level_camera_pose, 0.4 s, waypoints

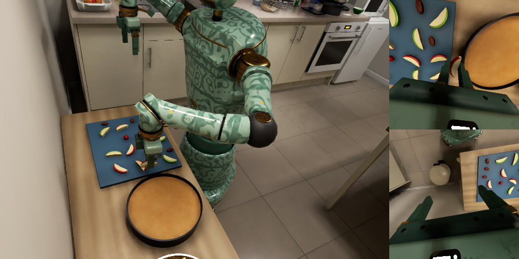R -207 433 987, 0 100 0, 51 0 -86, 110. L -60 615 534, 0 100 0, 31 0 -95, 20. Base. Camera 704, 9 65 76, 99 -14 0
R448608497500600500551500414110 L485654383500600500531500405020 B500500500

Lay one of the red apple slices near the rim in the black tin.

L511654360500600500521500402018
